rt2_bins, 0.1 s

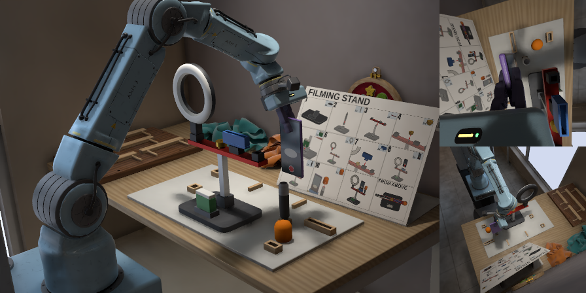R 620 -45 259, 1 -48 -88, -100 -1 -1, 7. Base. Camera -407 -1090 738, 58 74 -33, 77 -63 -7

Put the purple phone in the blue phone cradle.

0 123 138 142 128 128 128 254 128 128 128
